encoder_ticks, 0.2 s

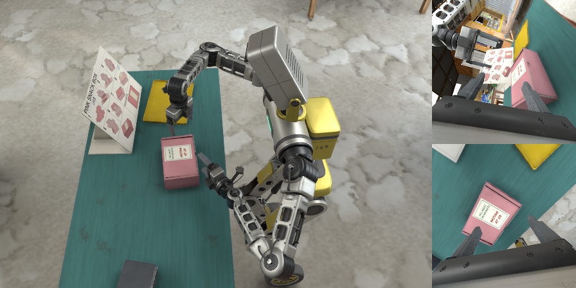R joints 91 39 -77 104 94 -102 107, 430 -147 198, 0 0 -100, -67 -74 0, 100. L joints 45 62 -80 136 -36 -13 6, 358 26 160, 48 -87 -11, -12 5 -99, 80. Torso joints 379. Base. Camera 386 942 1422, -5 -62 -78, -100 10 -1
3084,2491,1168,3227,3118,882,3268,100,2565,2756,1134,3594,1643,1905,2116,80,379,0,0,2048

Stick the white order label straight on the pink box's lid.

done
